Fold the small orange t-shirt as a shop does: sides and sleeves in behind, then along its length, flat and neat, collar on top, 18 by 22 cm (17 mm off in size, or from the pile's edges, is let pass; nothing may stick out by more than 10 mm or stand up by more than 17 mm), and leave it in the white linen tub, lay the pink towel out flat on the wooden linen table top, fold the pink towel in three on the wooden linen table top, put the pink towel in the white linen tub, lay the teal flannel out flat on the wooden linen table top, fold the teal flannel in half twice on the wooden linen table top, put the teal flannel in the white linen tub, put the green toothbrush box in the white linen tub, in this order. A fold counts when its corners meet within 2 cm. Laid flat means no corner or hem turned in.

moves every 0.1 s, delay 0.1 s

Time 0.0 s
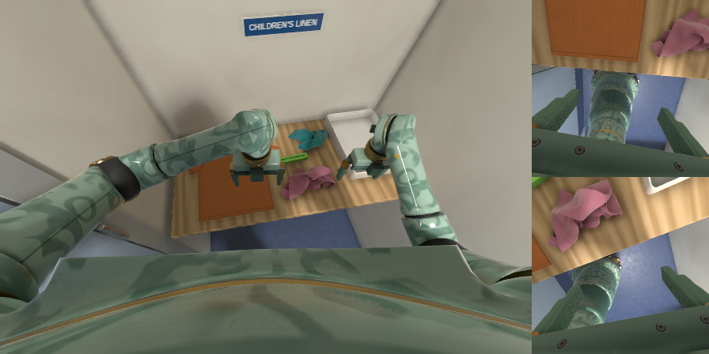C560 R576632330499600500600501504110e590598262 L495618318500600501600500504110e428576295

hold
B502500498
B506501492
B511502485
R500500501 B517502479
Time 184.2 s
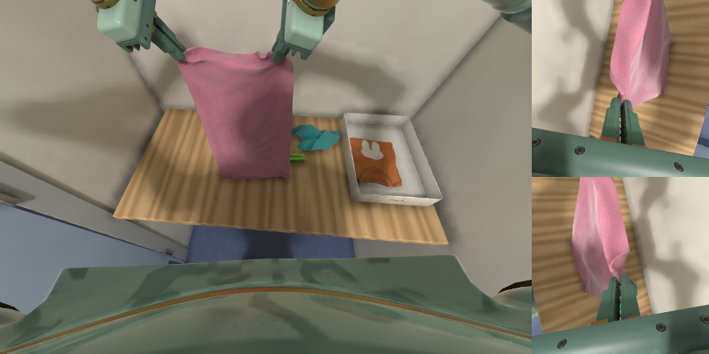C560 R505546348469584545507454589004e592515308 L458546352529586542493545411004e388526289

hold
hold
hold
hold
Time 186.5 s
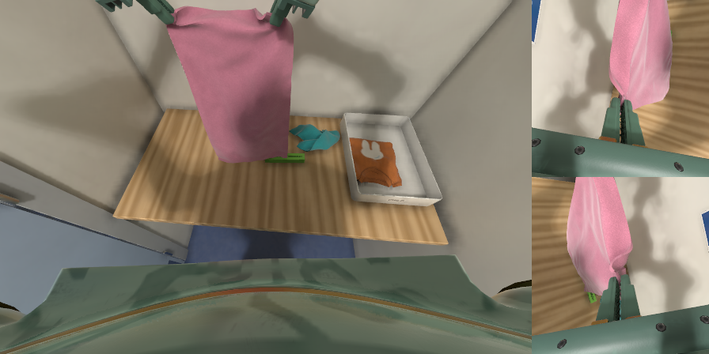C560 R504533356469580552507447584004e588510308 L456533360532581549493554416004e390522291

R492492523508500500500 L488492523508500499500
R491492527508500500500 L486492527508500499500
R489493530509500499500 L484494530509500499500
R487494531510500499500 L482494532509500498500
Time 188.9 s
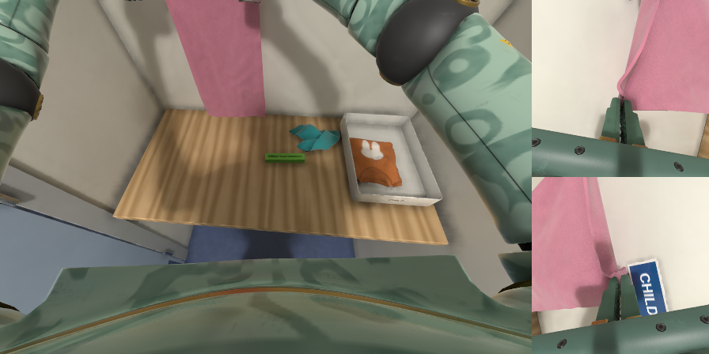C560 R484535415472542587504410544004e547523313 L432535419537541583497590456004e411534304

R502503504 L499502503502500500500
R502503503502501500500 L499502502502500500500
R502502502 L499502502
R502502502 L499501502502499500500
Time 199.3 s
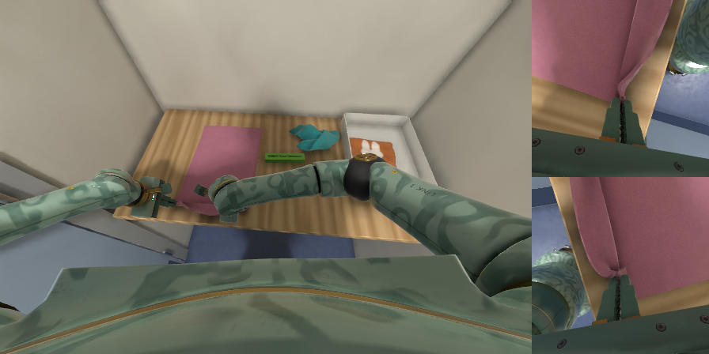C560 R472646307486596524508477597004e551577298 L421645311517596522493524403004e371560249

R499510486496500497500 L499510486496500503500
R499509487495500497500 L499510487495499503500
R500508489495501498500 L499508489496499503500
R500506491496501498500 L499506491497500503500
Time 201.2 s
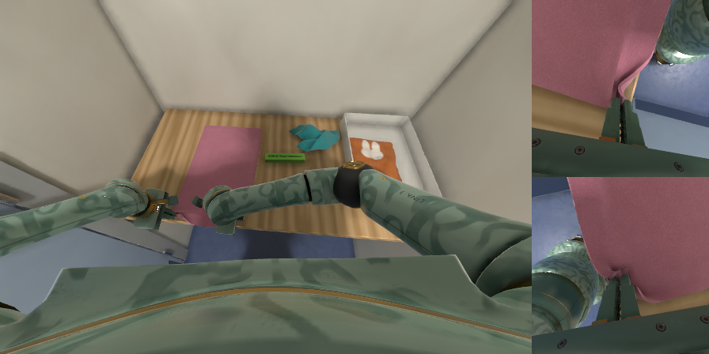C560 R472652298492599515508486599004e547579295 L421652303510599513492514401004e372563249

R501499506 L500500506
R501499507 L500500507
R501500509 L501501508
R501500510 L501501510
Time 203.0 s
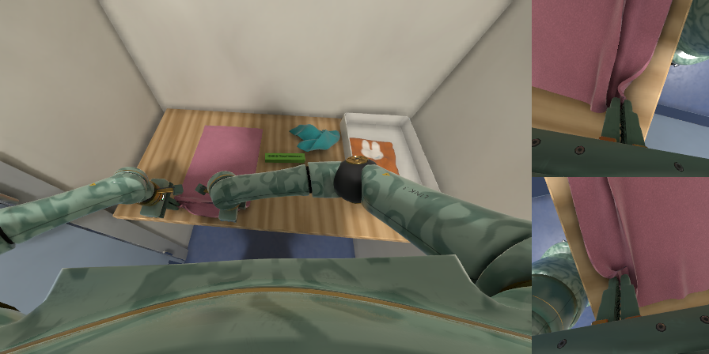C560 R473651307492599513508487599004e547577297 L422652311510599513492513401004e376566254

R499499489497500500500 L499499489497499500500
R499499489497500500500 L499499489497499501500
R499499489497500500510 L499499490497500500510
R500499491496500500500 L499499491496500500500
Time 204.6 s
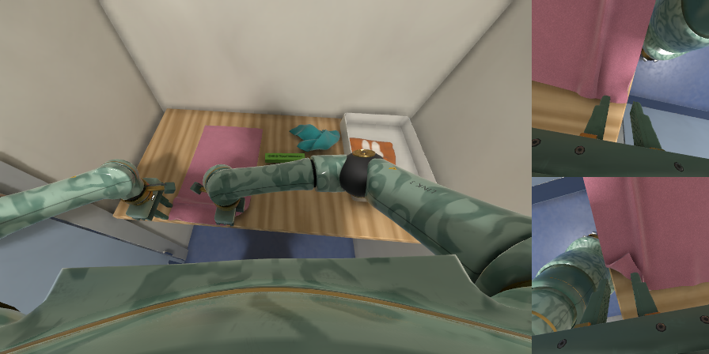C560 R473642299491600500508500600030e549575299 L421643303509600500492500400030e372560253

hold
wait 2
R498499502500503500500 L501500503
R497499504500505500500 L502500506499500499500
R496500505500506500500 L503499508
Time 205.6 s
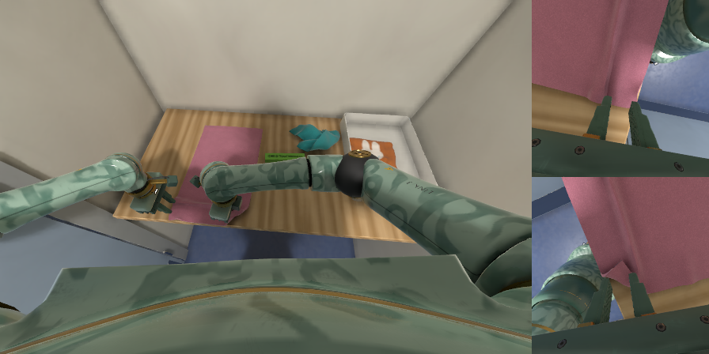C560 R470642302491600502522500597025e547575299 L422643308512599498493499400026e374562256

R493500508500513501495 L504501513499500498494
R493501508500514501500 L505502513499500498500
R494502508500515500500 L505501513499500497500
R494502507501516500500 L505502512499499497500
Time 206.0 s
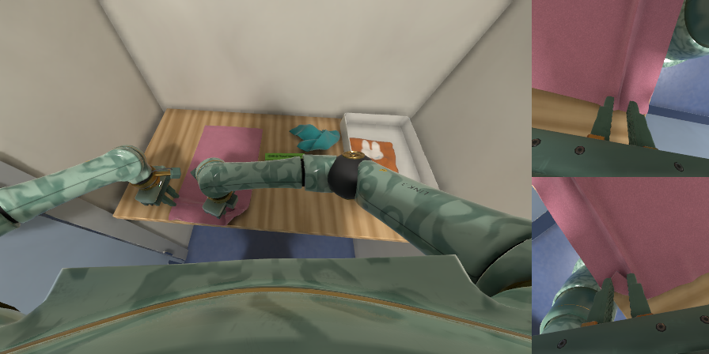C560 R467643306491600503541501591020e543575298 L424643314515599497492498400020e377564260

R494502506501516501500 L505502510498499497500
R495502505501516501500 L504502508498500497500
R497503504500515501493 L503503507499500498493
R497504503500510500500 L503505505500500498500
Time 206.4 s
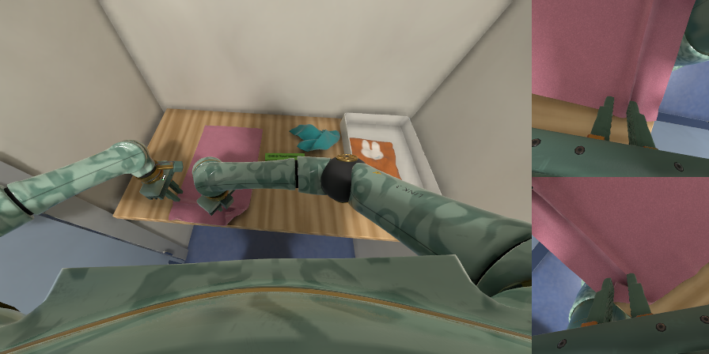C560 R464644308492599506562500579020e540575296 L426645318519598494493495400018e379566263

R498506502500505500500 L502506503500500499500
R499509501 L501508501
R499511500501501500500 L501509501
R499511500 L501509501
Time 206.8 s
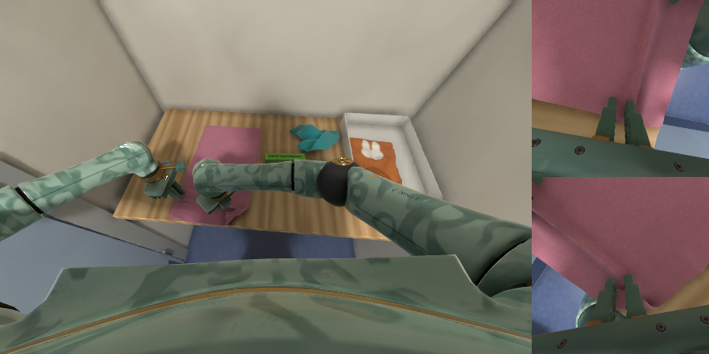C560 R464647309492599506568501574013e538576295 L427648320521598493493495400013e381568265

R499510500 L501508500
R500509500 L501508500
R501508499 L501507500
R503505497 L500504498
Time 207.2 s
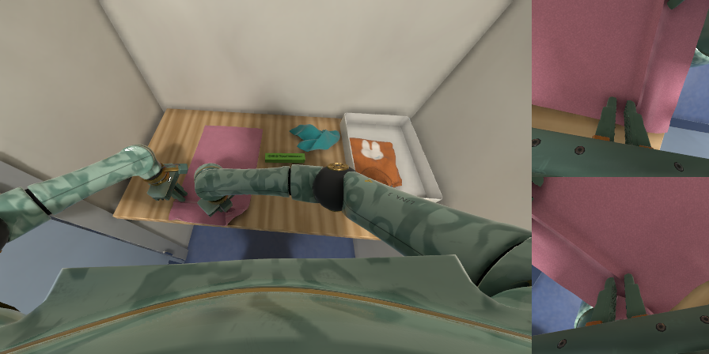C560 R463652309492599507568500573013e536578293 L427652320521598494493495400013e383570265

R504501496 L499501495
R505499494 L499499493
R507500493 L499499493e495495498
R508500492 L499499492
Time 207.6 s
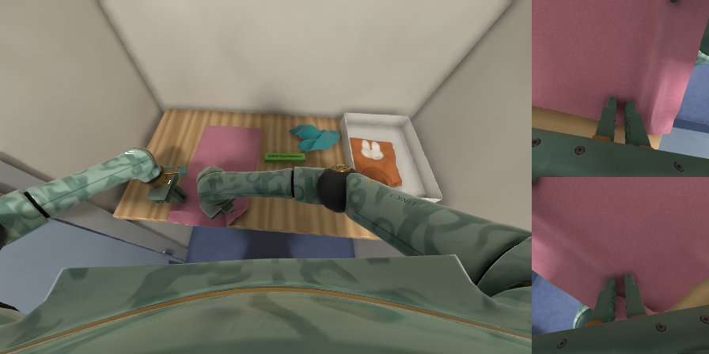C560 R465653307492599507568500573013e538579293 L427652318520598494493495400013e383570264

R509500491 L498500491
R510500488 L498500488
R512500487 L499499487
R513500486e514501503 L498499487
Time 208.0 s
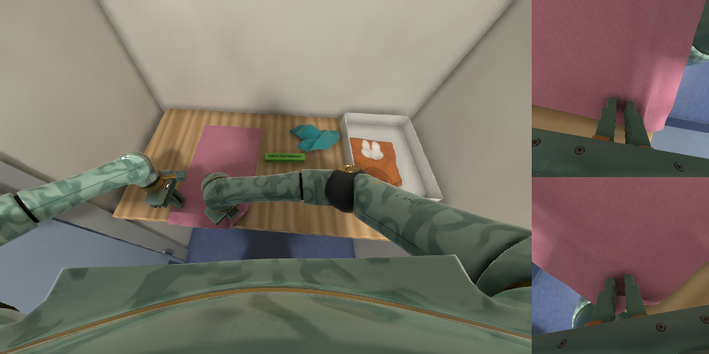C560 R469653303492599508568500574013e543580293 L426652314520598494493495400013e380568262

R514500486499500500500 L498500486
R513500485 L498500485
R513500485 L498500486
R513500486 L498500486
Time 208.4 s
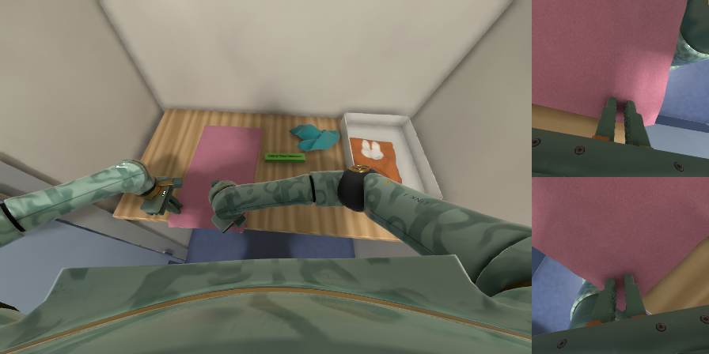C560 R475653297492599507568500573013e550581294 L425652308520598494493495400013e378567258

R512500487 L499499487
R511501488 L499500489
R510500490 L498500490
R508500491 L499500491
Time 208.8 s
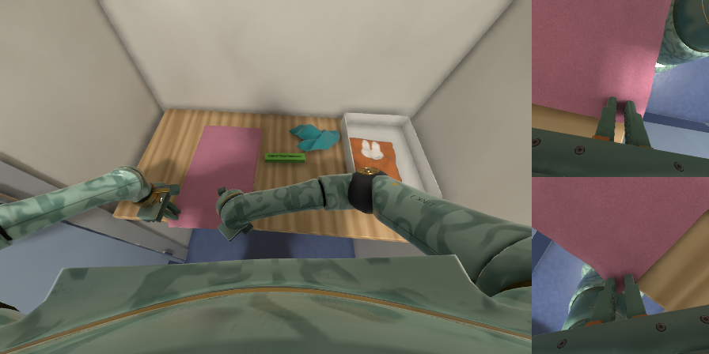C560 R480653292492599507568500574013e555583294 L424652303520598494493495400013e375565255

R507500492 L499499492
R506500494 L499500493
R505500495 L499500495
L500500497
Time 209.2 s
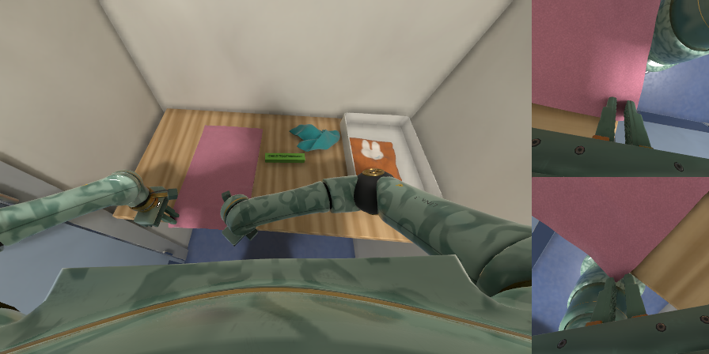C560 R483653289492599507568500573013e558583293 L424652300520598494493495400013e374564253

R501500499
hold
hold
R500497500 L500497500
R500494500 L500494500
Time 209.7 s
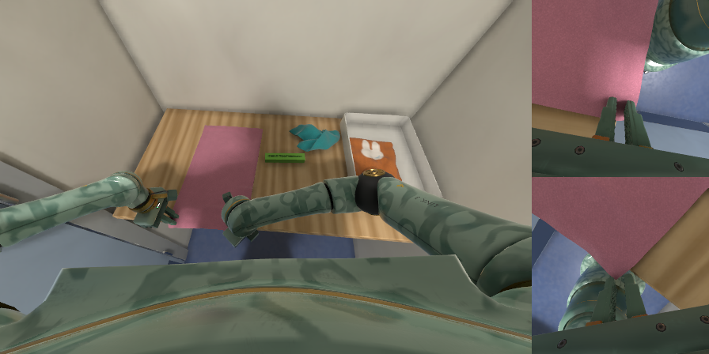C560 R483653288492599507568500573013e558584293 L424652299520598494493495400013e374564252

R500492500 L500492500
R500492501 L500492501
R501491502 L500491502
R501489502 L500489502
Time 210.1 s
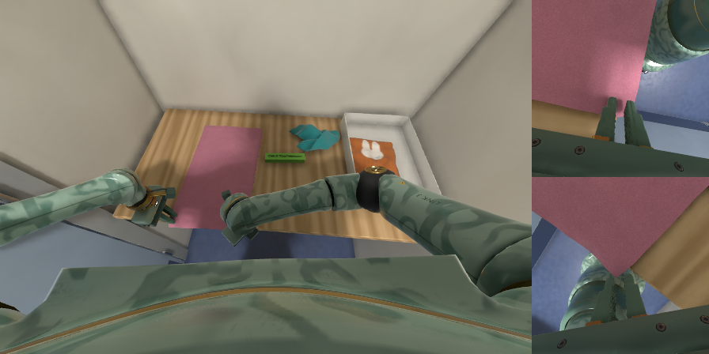C560 R483650289492599507568500573013e559583294 L424649300520598494493495400013e373562252

R500487503 L501487503
R500486504 L501486505
R501484506501499501500 L501484506500498499500
R500482509502498502506 L501482508501496499507
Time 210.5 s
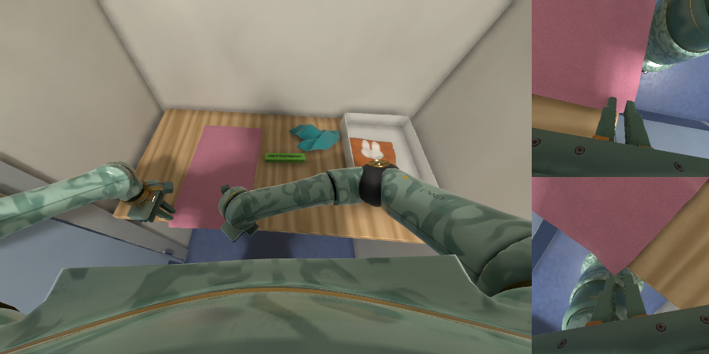C560 R483644290492599507568500574013e559580297 L424643301521598494493495400013e372560253

R500479513502498502500 L502479512501494499500
R500478516502498502510 L502478515501494498511
R500476522502498503500 L503477520501493498500
R500475526502497503504 L502476524501493498504
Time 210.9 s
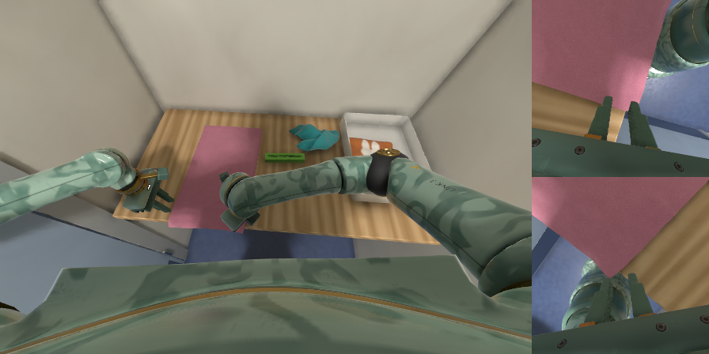C560 R483635296488599510565500576023e561576300 L425634307523597497501497400024e371557254

R499474531502497503500 L503475529501493498500
R500474535502498503504 L504474532501493498503
R501473538502498503500 L506474534501494498500
R502473539503498502503 L506474535501494499504
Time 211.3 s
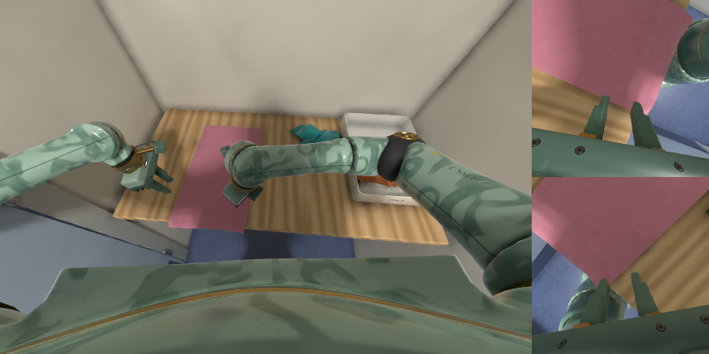C560 R484624310483598512562501578031e566569304 L427623319526597502512498401031e373556258

R501474540503498502500 L506474535501494499500
R501475541502498503500 L505475536501494498500
R501476540502498503500 L505477535501494498500
R501478537502498502500 L506479533501495499500
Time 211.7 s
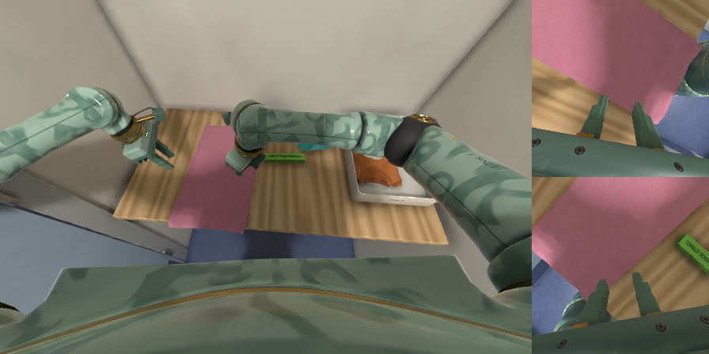C560 R484613328479597515560501580034e567561308 L429612335528596505521499402035e377555268

R501480534502499502500 L505481530501496500500
R501482531502499502500 L504483527501496500500
R501484528 L504485525501497499500
R501485525501499501508 L504486523501497499507
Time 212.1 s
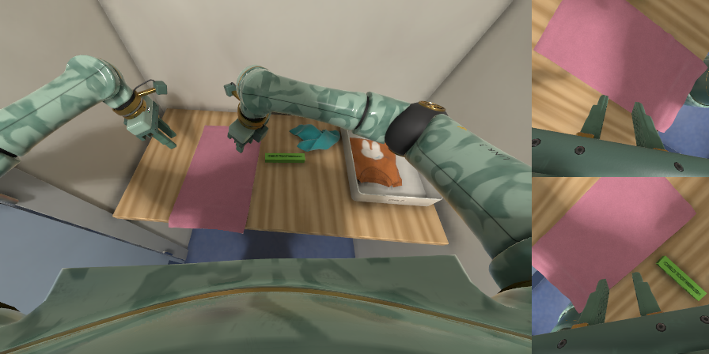C560 R484605342476596516558501582034e567556310 L431605348529595507527499404035e382554278

R501486524501499501500 L503487521501497499500
R501488521501499501500 L503488518
R500493512 L502492511501499500500
hold
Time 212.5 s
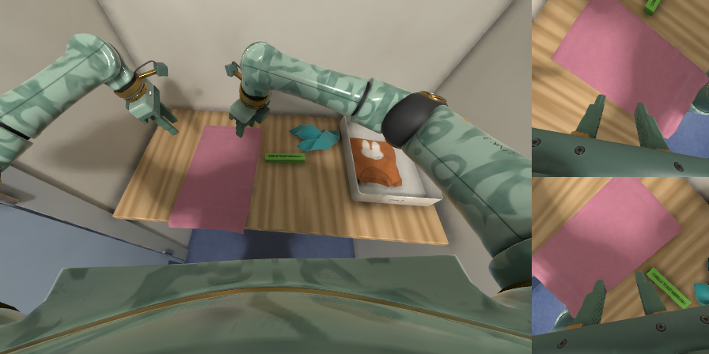C560 R484599352475595516557501582042e564552312 L432599356530595509530499404042e387552284

hold
hold
hold
hold
B501500501
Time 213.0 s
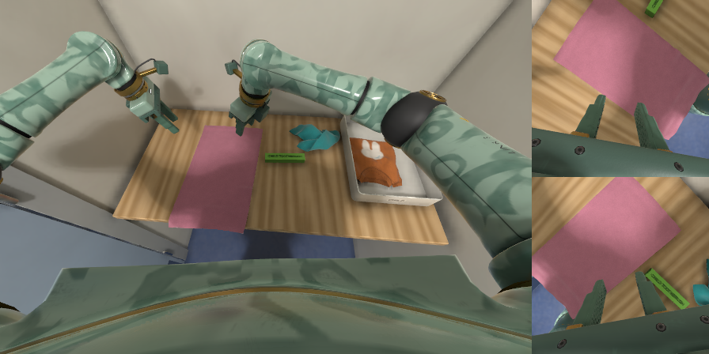C560 R484599352475595517557501582042e564552312 L432599357530595509530500405042e388552285

B505499500
B511498499
R501500502 B516497499
B519497499
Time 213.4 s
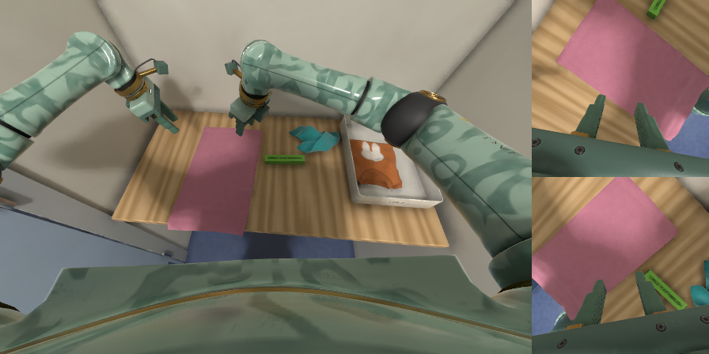C560 R484599353475595517557500582042e563552311 L432599357530595510530500405042e388552284

B520497498
B519497498
B517497499
B513498499
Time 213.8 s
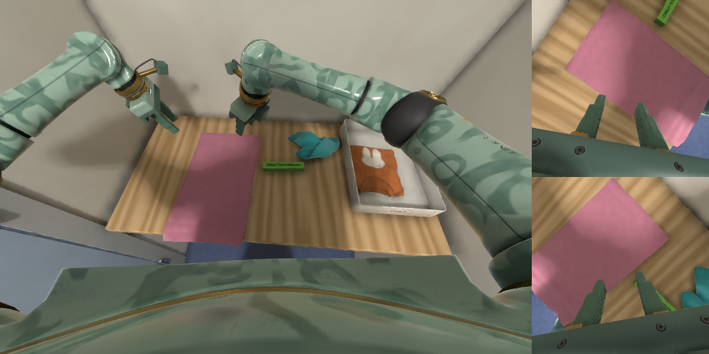C560 R484599353475595517557501582042e563552311 L432599357530595509530500405042e388552284

B508499499
hold
hold
hold
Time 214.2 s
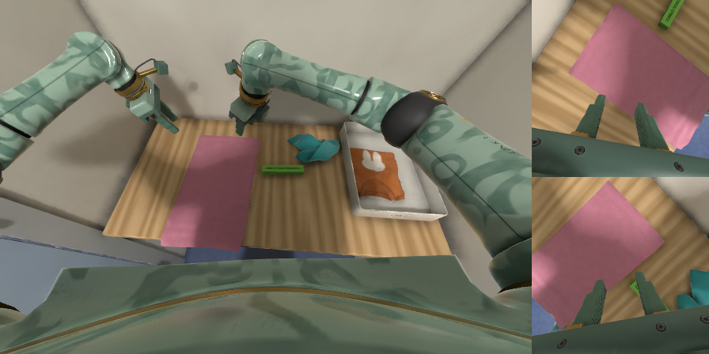C560 R484599353475595517557501582042e564552312 L432599357530595509530500405042e388552285

hold
hold
R500501500 L500501500
R500506499e500506501 L500506499e500507501
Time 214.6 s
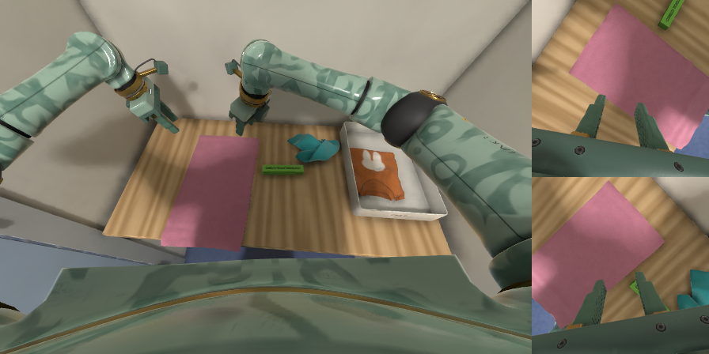C560 R484599353475595517557501582042e564552312 L432599357530595509530500405042e388552285

R500513499e501514503 L500513499e499515501
R500519500e502520504 L500519500e498522502
R500524501e502523504 L500524501e498524502
R500527500e501525504 L500527500e498525502
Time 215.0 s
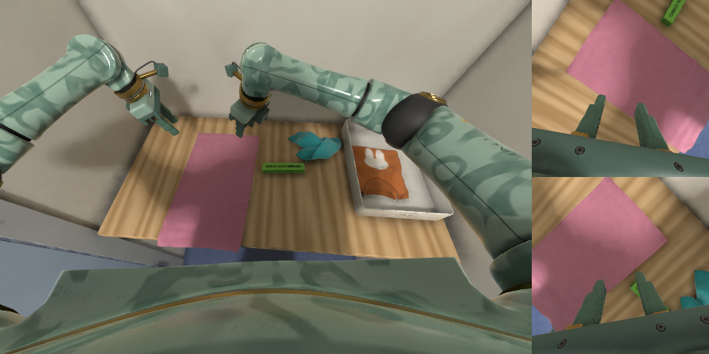C560 R484600351475595517557501582042e564551311 L432600355530595509530500405042e388552283

R500525499e502525504 L500525499e498525502
R500522499499500500500e502523505 L501522499e498523502
R500520500e502521505 L501521499499500500500e497522502
R500520500e502521506 L500520500e497521503
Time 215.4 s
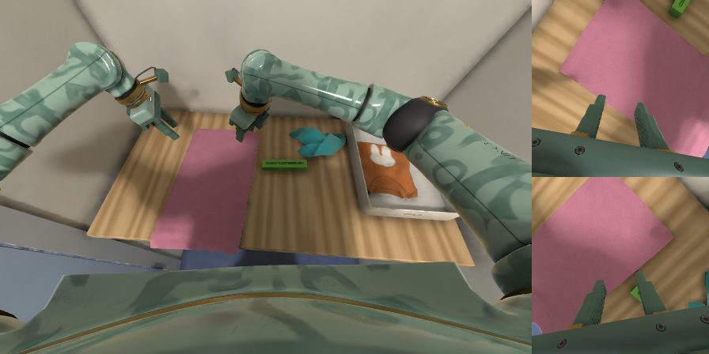C560 R484602348475595516557501582042e565553310 L432602352530595509530500405042e387553281

R500520499e503522506 L500519500e496522502
R500521499e503522506 L500521499e496523501
R500520499e503521506 L500520499e496522501
R501519500e503520506 L500519500e496521502
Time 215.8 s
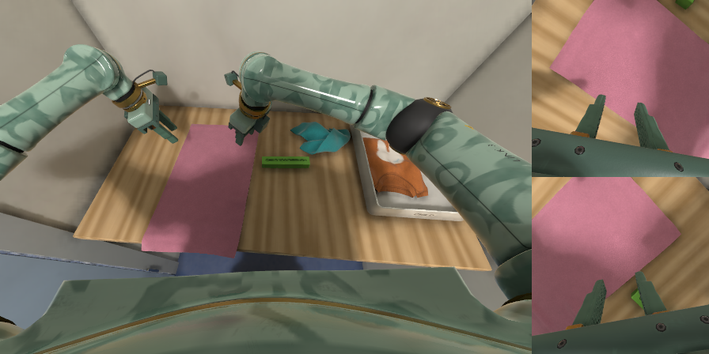C560 R484601345475595516557501582042e566553309 L432602349530595509530499405042e385553279

R500520500e503520507 L500519500e496521502
R500521500e503520507 L500520499e495521502
R500517499e503519508 L500518499e495520502
R500511499501500500500e503515509 L501512499501500500500e495517502
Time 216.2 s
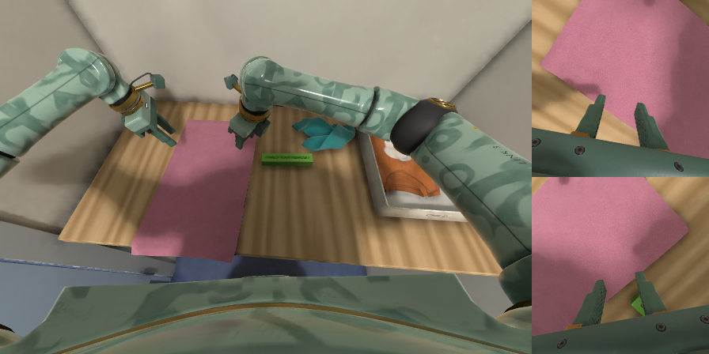C560 R485601341475595516557501582042e567552308 L432601345530595509530499405042e384553275

R500505499e503506506 Le496510501
hold
hold
hold
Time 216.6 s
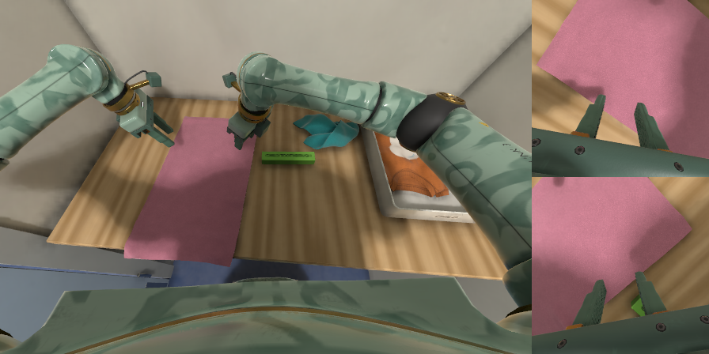C560 R485598339475595517557500582042e568551309 L432598343530595510530500405042e382553274

hold
R500500501 L500501501
R501500506501501501500 L500501507500499499500
R501501513501502501500 L501501513501497499500
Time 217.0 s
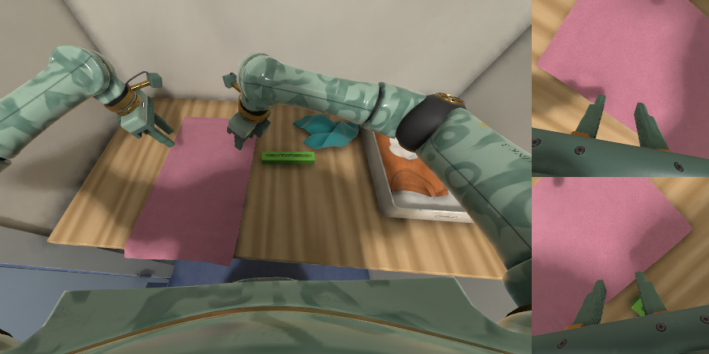C560 R485598339475595517557500582042e568551309 L432599343530595510530500405042e382553274

R502503518501502501500 L501502518501496499500
R502503520501502501500 L501503520501496499500
R502503522501503501500 L501503522501495498500
R502503524502504502500 L501503525501494498500
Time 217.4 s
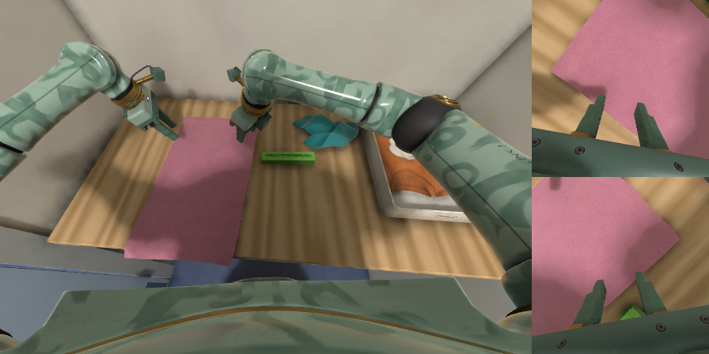C560 R485600347474595519560500580042e567552308 L433600351531594512536500407042e386554278

R502503527503504502500 L501504528502493498500
R503504529503505502500 L502505529502492498500
R502505530503505503500 L502506530502492498500
R502506529503506503500 L501506530502491498500
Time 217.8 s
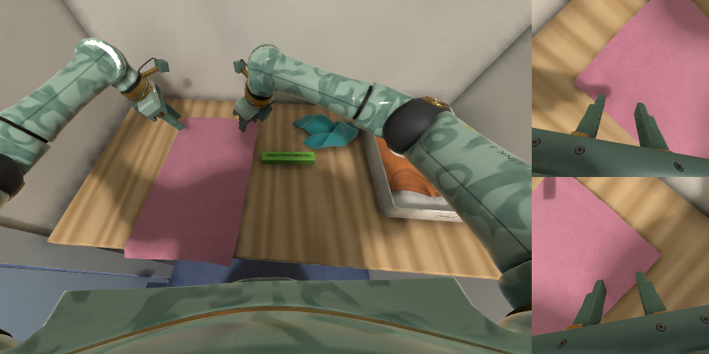C560 R486602359472593523565500576042e564553308 L433602364533593517545500411042e393555284

R502507527503506503500 L501507527503490497500
R502507524503506503500 L501507524503490497500
R502508519504507503500 L501508519503490497500
R501508514504506503500 L501508515502490497500
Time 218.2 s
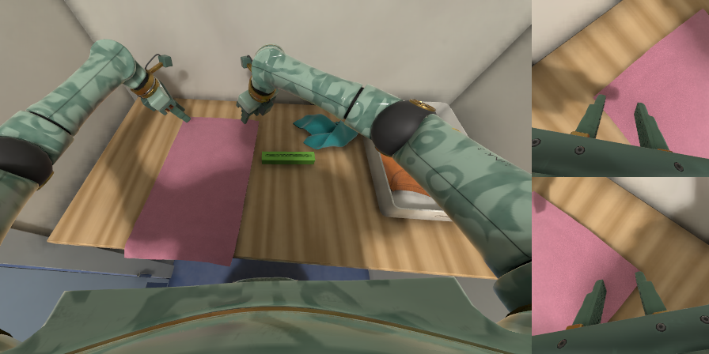C560 R487605371471591529571500570042e559554308 L434605375535591524557500418042e401556290

R500508507503505502500 L500509508502492498500
R500508503502503501500 L500508503502495499500
R500509500 L499508500
R500508500 L500508499500499500500
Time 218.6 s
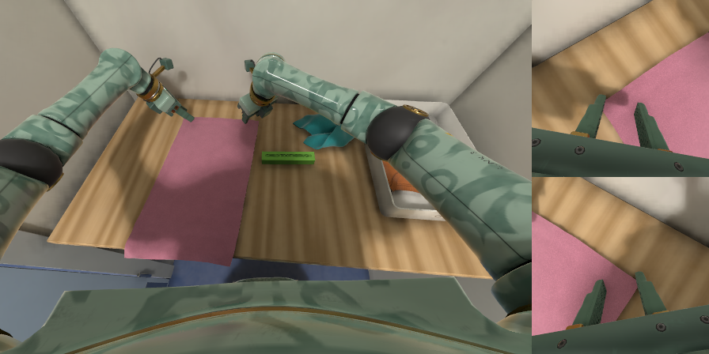C560 R487609374471589534575500566042e558556307 L434609378534589529565500424042e403558291

R500508499 L500507499
R500507499 L500506500
R500506499 L500505500
R500505500 L500505499
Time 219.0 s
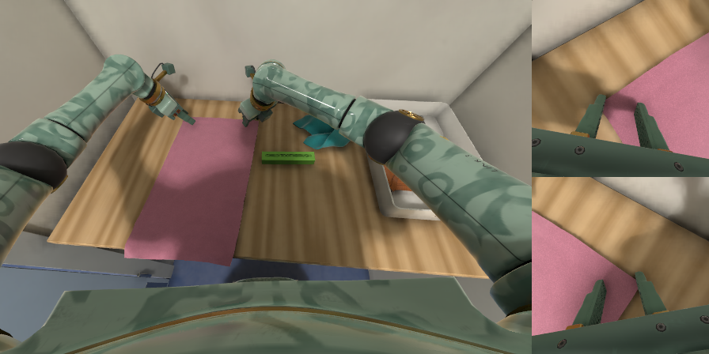C560 R487612374470589534575500566042e557557307 L434612378534589529565500424042e404560291

R500505500 L501504499
R500504499 L501504499
hold
R501501500 L500503499500500500500
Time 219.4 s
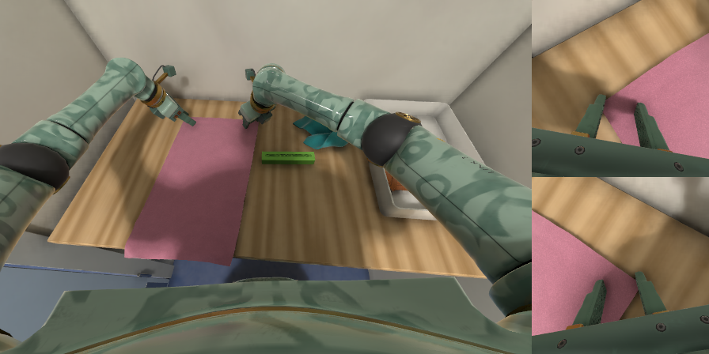C560 R487614374470589534575500566042e556558306 L434614378534589530565500424042e404560291

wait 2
R500502500
hold
R501502501 L500503501
R501502503 L501503503
R501502505 L501503504
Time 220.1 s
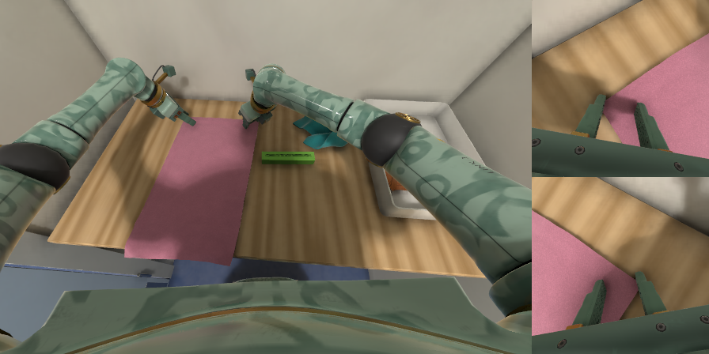C560 R487614374470589534575500566042e556559306 L434614379535589530565500424042e404560291

R501502507 L501503506
R501502508 L500503508
R501502509 L500503509
R501502510 L501503509
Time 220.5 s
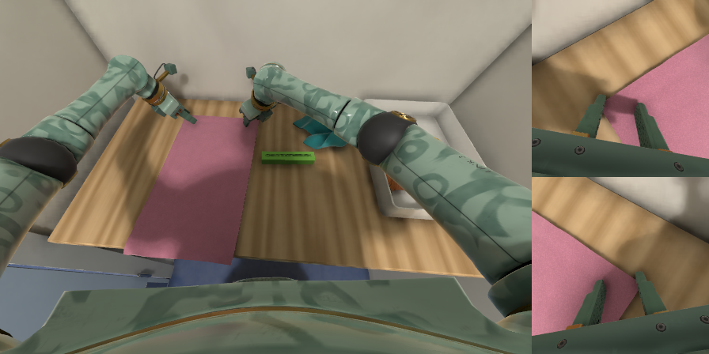C560 R487614377470589534575500566042e554558307 L434614381535589529565499424042e407559293

R502502510 L501503509
R501502509 L501503508
R501502508 L501503507
R501502506 L500503506
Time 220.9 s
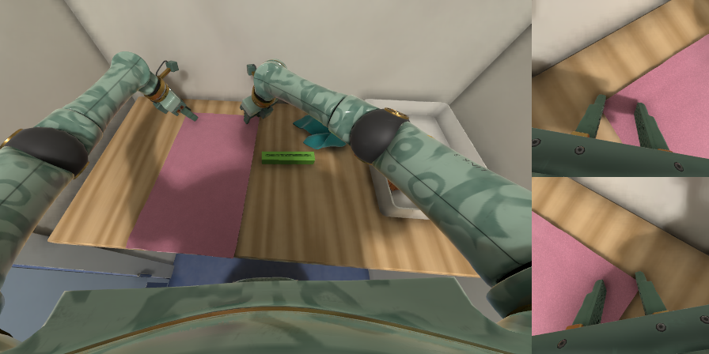C560 R487614380470589534575500566042e550556307 L434614385535589529565499424042e412557297

R501501505 L500502505
R501496503 L500498502
R500491501 L500493500
R500487499 L500489499
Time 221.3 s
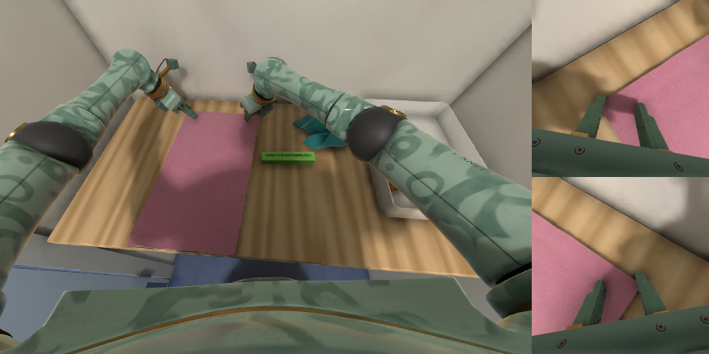C560 R488613381470589534575500566042e548555306 L434613386535589529565499424042e415556298

R500485498 L500486498
R500485499 L500486498
R500487499 L500488498
R500492499 L500493499
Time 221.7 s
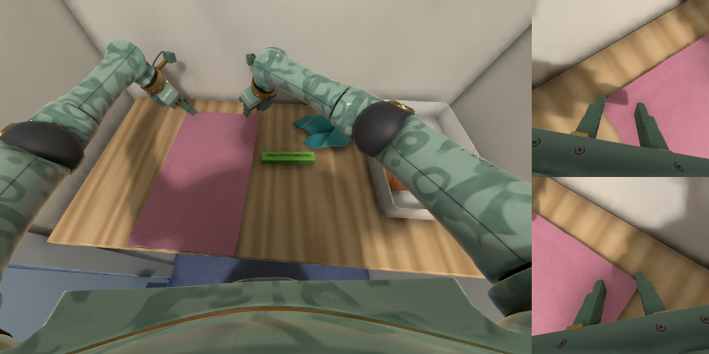C560 R487608381471589534575500566042e550553307 L434608385534589529565500424042e412555297

L500497499
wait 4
R500500499
hold
hold
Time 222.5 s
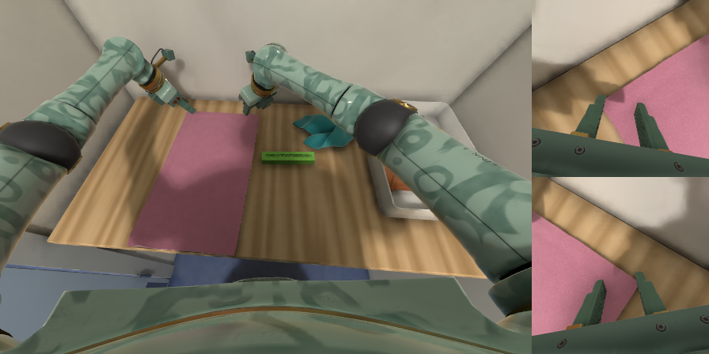C560 R487607381471589534575500566042e551553307 L434606385534589529565500424042e411555297

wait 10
R500502499 L500502500
R500505499 L500505500
R500509498 L501508499
R500511498 L501510499
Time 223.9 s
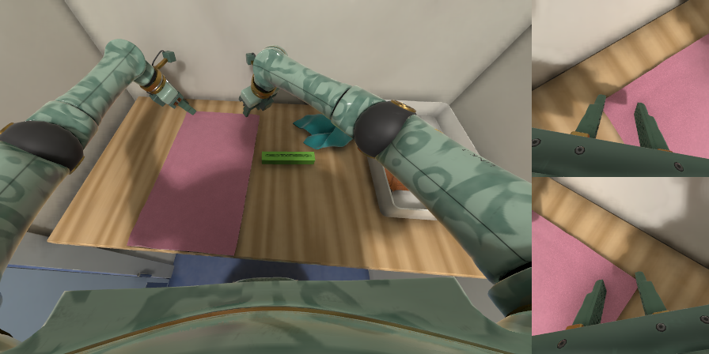C560 R487608381470589534575500566042e551553307 L434608385534589529565500424042e412555297

R500512498 L501512499
R499512498 L501512499
R499510497 L501509499
R499507498500500500496 L500506500500500500496
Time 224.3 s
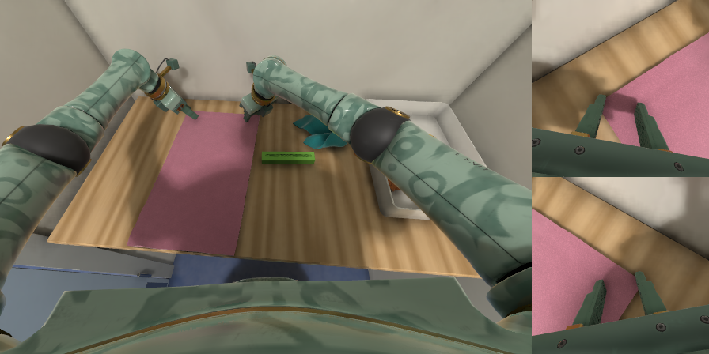C560 R487614380471589534575500566042e550556306 L435613385535589529565500424042e414557297

R500503499 L501504499
R499502498500500500490 L501504498500500500495
R499502498500500500490 L501504498
R498502498500500500490 L501504497500500501496
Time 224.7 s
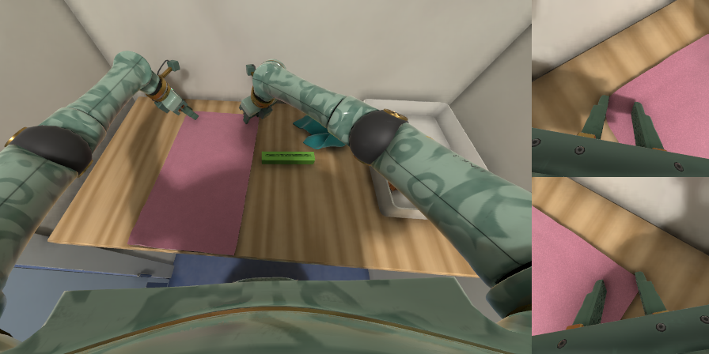C560 R487614380470589534575500566042e550557306 L435614385535589530565500424033e414557297

R498502498500500500495 L502504497
L501504497
R499502499 L501504498499500500500
hold
